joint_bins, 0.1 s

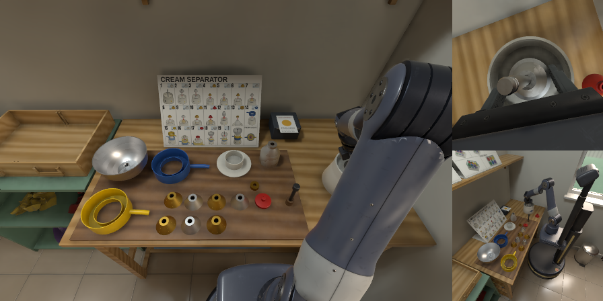R joints 25 34 91 -37 48 -92, 457 -297 118, 0 -49 -87, -100 0 0, 76. Torso joints 436. Base. Head 0 48. Camera 20 153 680, 67 0 -74, 0 -100 0

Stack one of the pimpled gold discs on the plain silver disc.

127 125 128 130 131 126 176 128 128 128 128 128 128
